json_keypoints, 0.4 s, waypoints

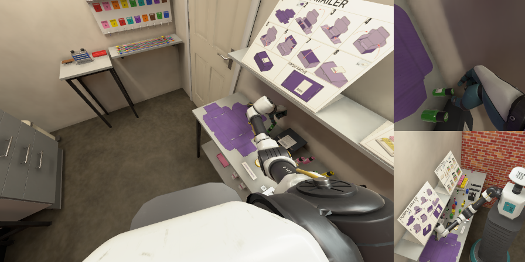R 442 -620 86, -37 -38 -85, 51 -84 15, 17, tips 15 24 125, 15 70 125, 7 43 74, -10 40 66, -22 39 60. Base. Head -14 55. Camera 62 -23 711, 55 -14 -82, -24 -97 0
{"arm": {"points": [486.4, -574.4, 188.5, 432.7, -603.8, 83.6, 451.9, -635.3, 89.3], "thumb": [15.2, 24.2, 124.5], "index": [14.8, 69.8, 125.2], "middle": [6.6, 43.1, 74.0], "ring": [-9.8, 40.3, 66.2], "little": [-21.5, 38.7, 59.6]}, "base": [0.0, 0.0, 0.000], "head": [-0.245, 0.961]}

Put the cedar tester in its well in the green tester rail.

{"arm": {"points": [484.0, -575.1, 163.7, 430.4, -604.7, 58.9, 450.0, -636.3, 64.5], "thumb": [15.2, 23.9, 124.5], "index": [14.7, 69.8, 125.6], "middle": [6.6, 43.1, 73.8], "ring": [-9.9, 39.9, 65.8], "little": [-21.3, 38.7, 59.6]}, "base": [0.2, 0.1, 0.000]}
